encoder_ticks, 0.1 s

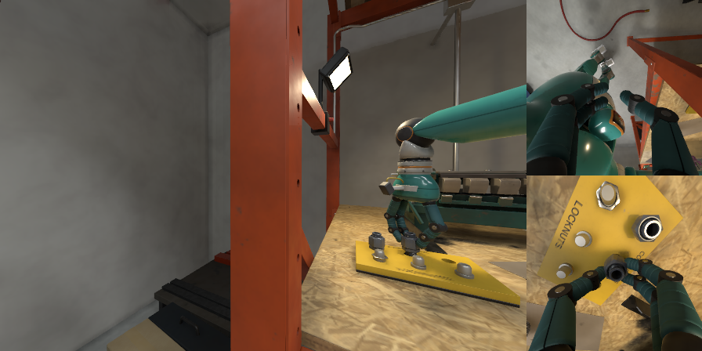R joints 89 55 -75 55 94 -86 6, 605 -334 956, 2 -1 -100, 97 23 2, 19, tips 0 -18 144, 12 21 146, -12 16 146. L joints 108 75 -49 128 -46 97 54, 254 149 1183, -7 -15 -99, 84 -54 2, 16, tips 0 17 145, 12 -16 147, -12 -16 146. Torso joints 479. Base. Camera 198 1 1105, 100 1 -1, 1 -100 0
3065,2672,1190,2676,3120,1064,2117,19,0,-18,144,12,21,146,-12,16,146,3272,2902,1488,3502,1522,3157,2668,16,0,17,145,12,-16,147,-12,-16,146,479,0,0,2048

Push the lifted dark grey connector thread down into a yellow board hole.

3064,2669,1190,2671,3120,1065,2115,5,0,-3,138,12,3,140,-12,9,144,3272,2902,1488,3501,1522,3157,2668,16,0,16,145,12,-16,147,-12,-15,147,479,0,0,2048
